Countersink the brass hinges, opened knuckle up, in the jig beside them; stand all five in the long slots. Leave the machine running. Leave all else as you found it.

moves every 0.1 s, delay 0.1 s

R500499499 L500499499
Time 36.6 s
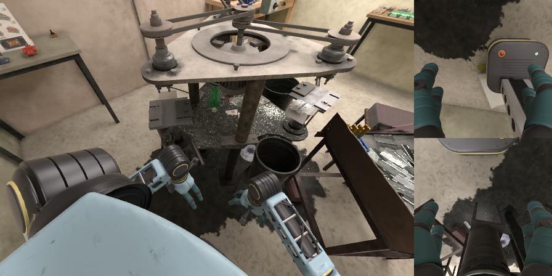C551 R536663295500600500421500561111t519434631i519566631m481566631r481434631e566613226 L475650308500600500580500439112t519566631i519434631m481434631r481566631e414609265 E537551

hold
hold
R500500499
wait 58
Rt500502500i500498500m500498500r500502500 L497500501t500498500i500502500m500502500r500497500
Rt500512500i500488500m500488500r500512500 L494500503t500488500i500512500m500512500r500488500
L491500506t500488500i500512500m500512500r500488500
Rt500511500i500489500m500489500r500511500 L489499508t500489500i500511500m500511500r500489500
Rt500511499i500490499m500490499r500510499 L488499508t500489500i500511500m500511500r500489500
Rt500511500i500489500m500489500r500511500 L490499507t500489500i500511500m500511500r500489500
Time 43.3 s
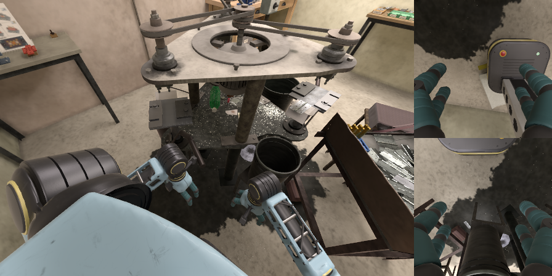C551 R536663295500600500421500561091t519446631i519554632m481554632r481446632e566613226 L473650310500600499580500439092t519554631i519446631m481446631r481554631e413608264 E537551

Rt500511500i500489500m500489500r500511500 L493500504t500489500i500511500m500511500r500489500
Rt500512500i500488500m500488500r500512500 Lt500489500i500511500m500511500r500489500
Rt500512500i500489500m500489500r500511500 Lt500489500i500511500m500511500r500489500
Rt500511500i500489500m500489500r500511500 Lt500489500i500511500m500511500r500489500
Rt500505500i500490500m500490500r500510500 Lt500488500i500512500m500512500r500488500
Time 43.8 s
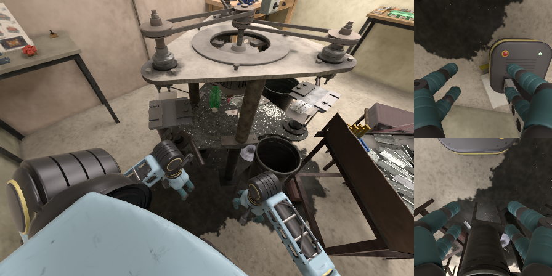C551 R536663295500600500421500561057t519465631i519538631m481538631r481462631e566613225 L470650312500600499580500439059t519536631i519461632m481461632r481538632e412607264 E537551

Rt500504500i500495500m500495500r500505500 Lt500488500i500512500m500512500r500488500
Lt500487500i500513500m500513500r500487500
Rt500507499i500492498m500492498r500508498 L500499498t500494499i500513499m500513499r500487499
R500499498t500501500i500498500m500498500r500502500 Lt500494499i500507499m500507499r500494499
Rt500499500i500499500m500499500r500501500 Lt500499500r500497500
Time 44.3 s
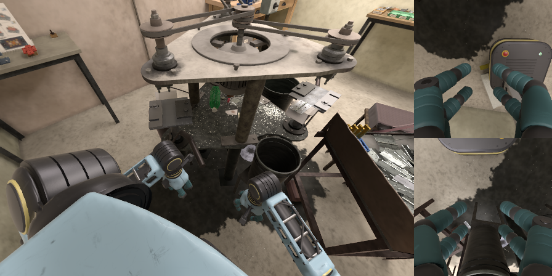C551 R536663295500600500421500561040t519473631i519529631m481529631r481471631e566613225 L470650312500600499580500439024t519519631i519479632m481479632r481521631e412607264 E537551

L500499498t500493498i500509497m500509497r500491497
Lt500499500i500503500m500503500r500497500
Lt500493498i500510497m500510497r500490497
Lt500502501i500498501m500498501r500502501
hold
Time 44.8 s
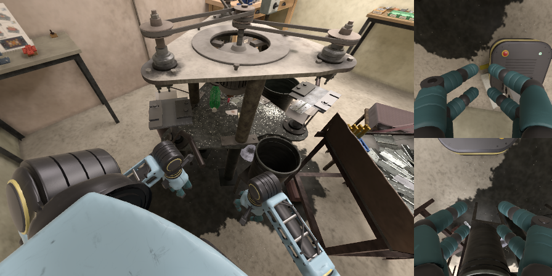C551 R536663295500600500421500561039t519472631i519528631m481528631r481472631e566613225 L470650312500600499580500439010t519513630i519487630m481487630r481513630e412607264 E537551

hold
R500497499 L500497499
R500491499e500492500 L500491499e499492501
R500483499e500484500 L500483499e499483501
R500474499e500476500 L500474499e499475501
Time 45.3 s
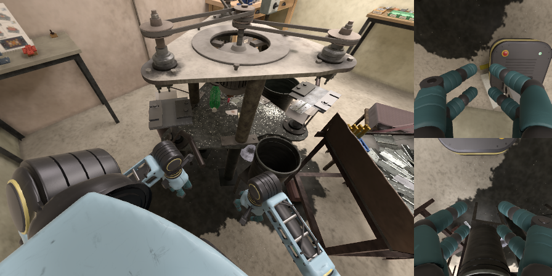C551 R536662295500600500421500561039t519472631i519528631m481528631r481472631e567613225 L470650312500600499580500439015t519516631i519485631m481485631r481515631e412607264 E537551

R500468499e501472500 L500467499e500473501
R500466499e501471501 L500466499e501472501
R500468499e501471500 L501467499e501472501
R500470499e500471500 L500470499e500471500
R500470499e500471500 L500470498e500471500
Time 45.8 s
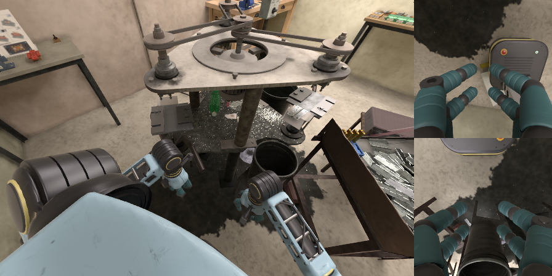C551 R536661295500600500421500561039t519472631i519528631m481528631r481472631e567612226 L470648312500600500580500439015t519516631i519485631m481485631r481515631e412606265 E537551

R500471499e500472500 L500471498e500471500
R500472498e500472499 L500473498e500472500
R500472498e500472499 L500472499e500472500
R500473498e500472499 L500473499e500471500
R500473499e500471500 L500473499e500471499
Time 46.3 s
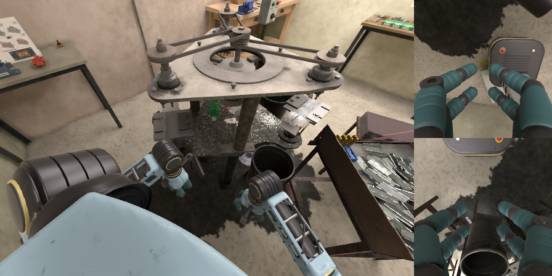C551 R536661295500600500421500561039t519472631i519528631m481528631r481472631e567612225 L470649312500600499580500439015t519516631i519485631m481485631r481515631e412606265 E537551

R500477499e499472499 L500477499e499470499
R500483499e499478499 L500483499e499477499
R500491499 Le500487499
hold
hold
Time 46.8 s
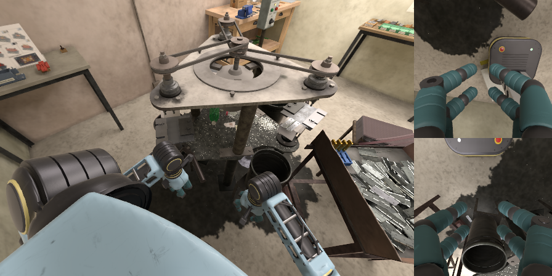C551 R536663295500600500420500561039t519472631i519528631m481528631r481472631e566613225 L470650312500600499580500439015t519516631i519485631m481485631r481515631e412607264 E537551

hold
hold
hold
hold
hold
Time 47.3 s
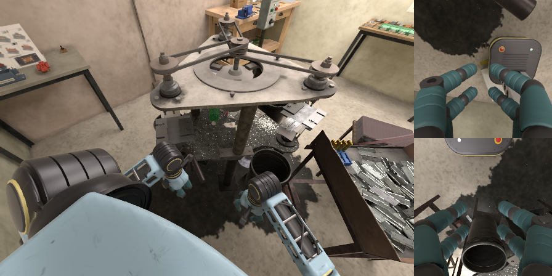C551 R536663295500600500421500561039t519472631i519528631m481528631r481472631e566613225 L470650312500600499580500439015t519516631i519485631m481485631r481515631e412607264 E537551

R500495499 L504496501501500499500
R500489499 L509493503502500499500
R500479499 L518486508504500497500
R500469498 L526479513506500496500
R500457499 L534472518508500495500
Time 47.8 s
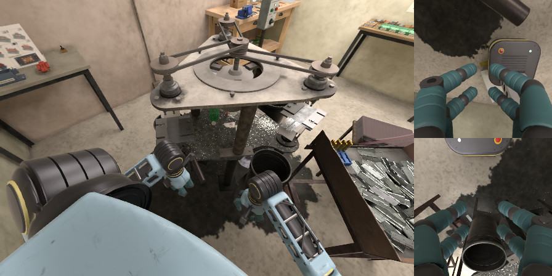C551 R536659295500600500421500561039t519472631i519528631m481528631r481472631e567613226 L473648314502600502580500439015t519516631i519485631m481485631r481515631e415609267 E537551

R500447499 L540468522509500494500
R500442499e510488518 L542465524509500493500
R500442499e518481523 L543465524509500493500
R500447499e527473526 L543465523509500493500
R500454498e530469525 L542466522509500493500e533506539
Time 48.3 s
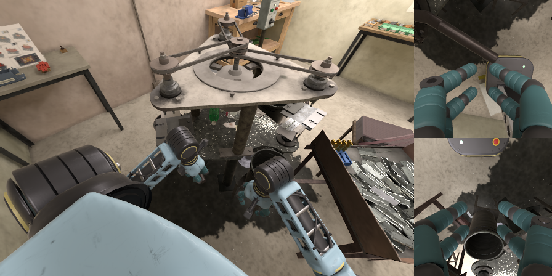C551 R536639295500600500421500561039t519472631i519528631m481528631r481472631e572608232 L489635323510599513580500439015t519516631i519485631m481485631r481515631e428616280 E537551

R500465498e526472521 L542466523509500492500e528500545
R501475498e519478515 L542466523509500492500e525494549
Re511487509 L540467522509500493500e525492546
R500493499 L537470520508500494500e525492539
L529476515507500495500
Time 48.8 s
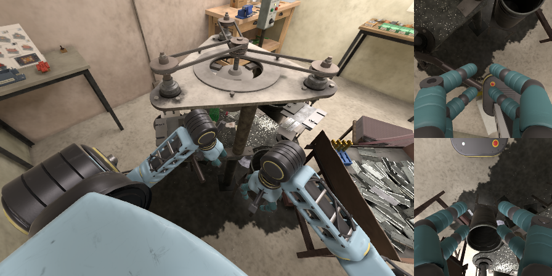C551 R536627295500600500420500561039t519472631i519528631m481528631r481472631e578600238 L504624332518595524580500440015t519516631i519485631m481485631r481515631e437615294 E537551

L521483510505501496500
R500499498 L512490505
hold
hold
hold
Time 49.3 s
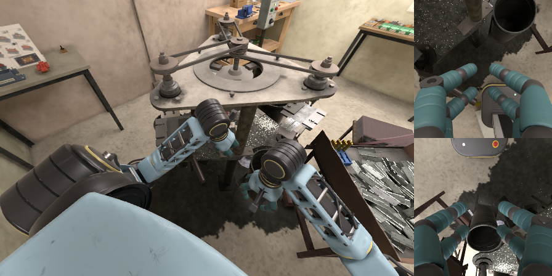C551 R536627295500600500421500561039t519472631i519528631m481528631r481472631e579599238 L512617336522593530579501439015t519516631i519485631m481485631r481515631e443614302 E537551

L500499499
hold
hold
B500500498
B501499493
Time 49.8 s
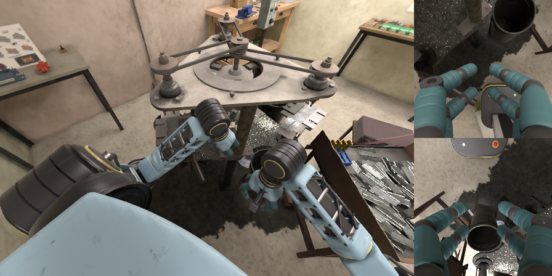C551 R536627295500600500421500561039t519472631i519528631m481528631r481472631e579600238 L513617336523593530579500439015t519516631i519485631m481485631r481515631e443614302 E537551

B503497485
B505495475
B506494466
B507492459
B508491452
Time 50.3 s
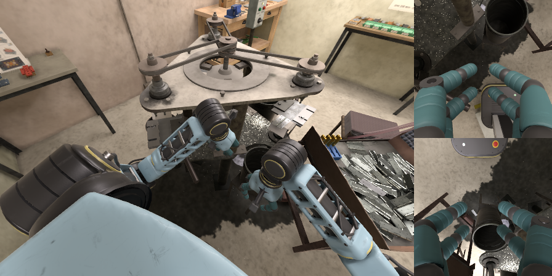C551 R536627295500600500421500561039t519472631i519528631m481528631r481472631e579600238 L513617336523593530579500439015t519516631i519485631m481485631r481515631e444614302 E537551

B509489444
B510488437
B512487432
B513486427
B513485422
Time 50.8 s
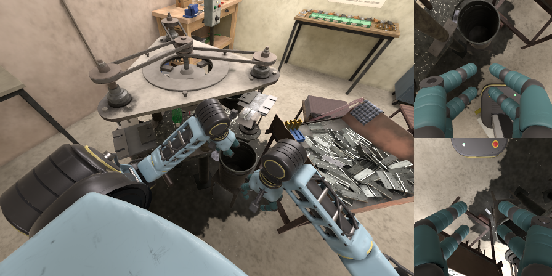C551 R536627295500600500421500561039t519472631i519528631m481528631r481472631e581600236 L513617336523593530579500439015t519516631i519485631m481485631r481515631e447614303 E537551

B513484418
B514484415
B514483413
B514483411
B514483411
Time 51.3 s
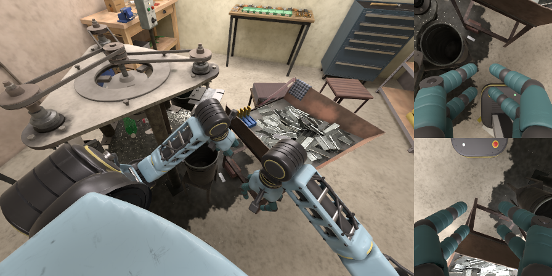C551 R536627295500600500421500561039t519472631i519528631m481528631r481472631e579600238 L513617336523593530579500439015t519516631i519485631m481485631r481515631e443614302 E537551

B515483412
B515483414
B514483416
B513484419
B512485423
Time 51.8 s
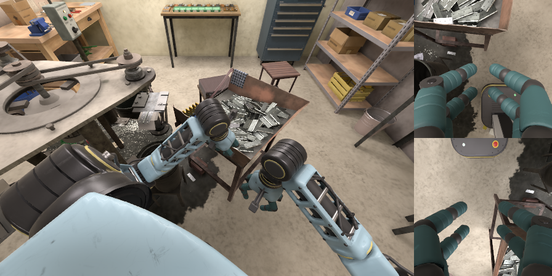C551 R536627295500600500421500561039t519472631i519528631m481528631r481472631e579600238 L513617336522593530579500439015t519516631i519485631m481485631r481515631e443613301 E537551

B512487427
B511488433
B510489439
B509489446
B508491453
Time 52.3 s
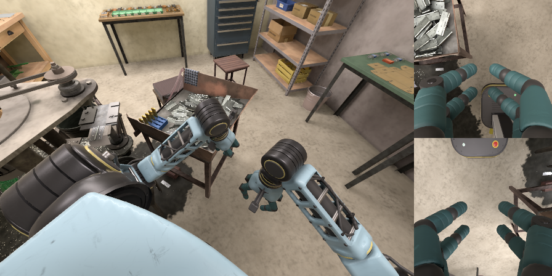C551 R536627295500600500421500561039t519472631i519528631m481528631r481472631e580600236 L512617336522593530579500439015t519516631i519485631m481485631r481515631e445613302 E537551

B507493461
B506494469
B504496477
B502497486
hold
